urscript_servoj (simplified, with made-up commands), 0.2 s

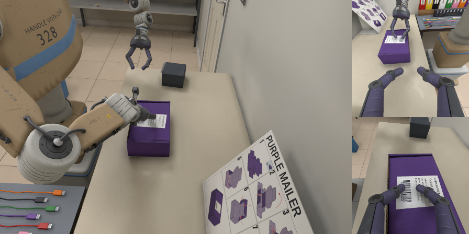R joints 52 31 -83 103 -36 -17 140, 349 -9 94, 15 69 -71, 99 -12 9, 22, tips 0 -19 146, 0 20 147. L joints 48 75 -75 109 -40 30 123, 290 244 161, 0 -82 -57, -100 0 0, 30, tips 0 23 146, 0 -23 146. Torso joints 585. Base. Camera 460 -692 702, 1 75 -66, 100 4 6
right: servoj([0.9054, 0.5490, -1.4412, 1.7911, -0.6340, -0.2927, 2.4478])
right: rq_move(210)
right: set_thumb([0.000, -0.019, 0.146])
right: set_index([0.000, 0.020, 0.147])
left: servoj([0.8424, 1.3033, -1.3073, 1.8955, -0.7051, 0.5315, 2.1381])
left: rq_move(195)
left: set_thumb([0.000, 0.023, 0.146])
left: set_index([0.000, -0.023, 0.146])
set_torso([0.585])
set_base([0.000, 0.000, 0.0000])

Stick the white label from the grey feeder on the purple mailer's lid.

right: servoj([0.8910, 0.5427, -1.4457, 1.7669, -0.6178, -0.2839, 2.4233])
left: servoj([0.8459, 1.2995, -1.3078, 1.8904, -0.7117, 0.5341, 2.1355])
left: set_thumb([0.000, 0.024, 0.146])
set_base([0.000, 0.000, -0.0004])
